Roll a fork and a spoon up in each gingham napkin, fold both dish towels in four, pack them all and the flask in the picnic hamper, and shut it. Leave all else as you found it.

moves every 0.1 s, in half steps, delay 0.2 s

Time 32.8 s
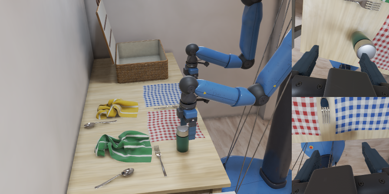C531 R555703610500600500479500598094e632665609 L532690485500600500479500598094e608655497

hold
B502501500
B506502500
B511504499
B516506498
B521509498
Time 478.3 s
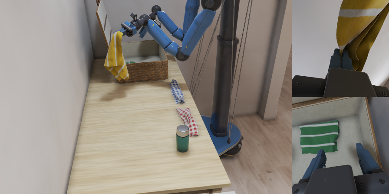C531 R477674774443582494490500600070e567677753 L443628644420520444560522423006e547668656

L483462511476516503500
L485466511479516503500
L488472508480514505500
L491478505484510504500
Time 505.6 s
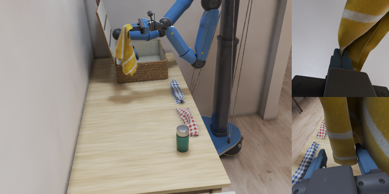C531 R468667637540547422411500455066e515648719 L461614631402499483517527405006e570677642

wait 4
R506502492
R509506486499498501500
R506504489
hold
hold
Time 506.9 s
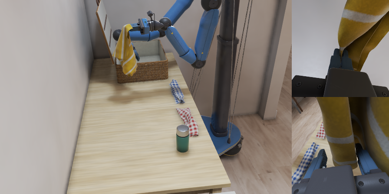C531 R469667635541547422411500454066e515648718 L461614631402499483517527405006e570677642

R489498494500500500460
R488500492
R486500494
R486498494500502500490
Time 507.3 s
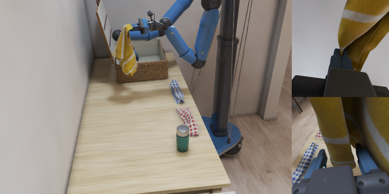C531 R467667634541547422411500454066e514646717 L461614631402499483517527405006e570677642

R489500494500502500490
R493500495500500500490
R496498498500500500490
R500500500500500500490
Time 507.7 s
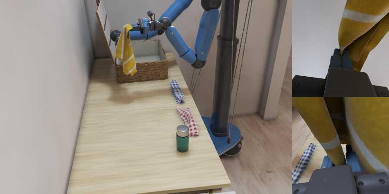C531 R464668633540547421411500454026e511643716 L461614631402499483517527405006e570677642

R501500501500500500492
R501500501500500500492
R500498500500500500492
R500498500500500500495
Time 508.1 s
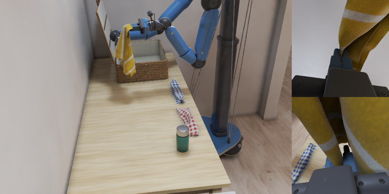C531 R464668632541547421411500454016e511642716 L461614631402499483517527405006e570677642

hold
hold
hold
hold
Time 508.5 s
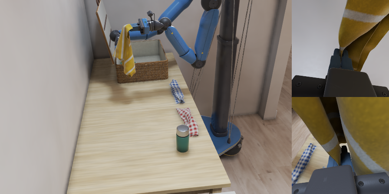C531 R464667632540547421411500454007e511642716 L461614631402499483517527405006e570677642

hold
hold
hold
B500503500
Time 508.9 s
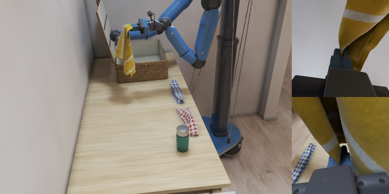C531 R464667632540547421411500454007e511642716 L461614631402499483517527405006e570677642

B501513500
B502527500
B503539500
B503546501
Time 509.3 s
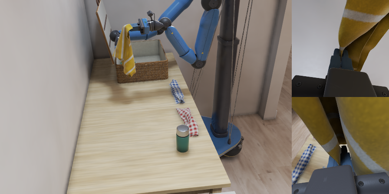C531 R464667630540546421411500454007e511642714 L461614630402499482517527405006e570677640

B503549501
B503546500
B503538500
B502526500
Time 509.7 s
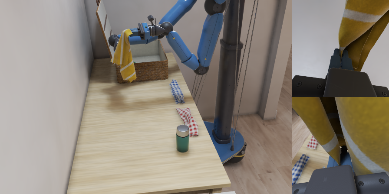C531 R465668607541547422411500454007e511642694 L462615606402500482517528405006e570677621

B501513500
hold
L501496510500500500500
hold
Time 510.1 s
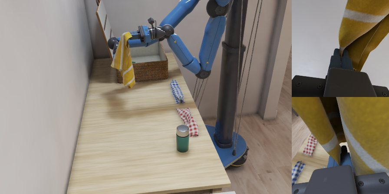C531 R465668597541547422411500454007e511642682 L462614596402499482517528405006e570677608

R501500499 L501500499
hold
hold
hold
